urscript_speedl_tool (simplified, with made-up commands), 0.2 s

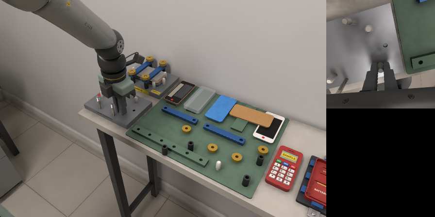R -149 548 627, 0 100 0, 71 0 -70, 10. Base. Camera 1439, -2 66 75, 100 4 0

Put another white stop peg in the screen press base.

speedl(in_tool([0.000, 0.000, 0.026, 0.00, 0.00, 0.00]), a=5)
rq_move(254)
set_base([0.000, 0.000, 0.00])
